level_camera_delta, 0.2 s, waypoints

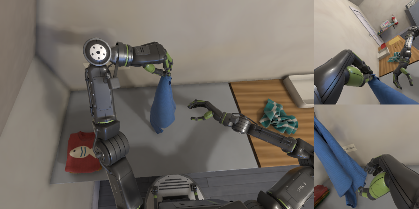R 176 683 314, -90 42 -7, -16 -18 97, 45, tips 15 17 124, 21 77 125, 4 77 126, -12 78 122, -28 80 109. L 33 396 330, 49 86 12, -84 51 -19, 0, tips 15 -39 125, 22 -50 125, 7 -49 126, -13 -47 122, -27 -49 109. Base. Camera 920, 0 89 46, 100 0 0

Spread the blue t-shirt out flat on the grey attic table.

R493499496492508506501t500500500i500500500m500500500r500500500l500500500 L501500500t505465482i496520490m498512493r500500500l500500500 B500500500
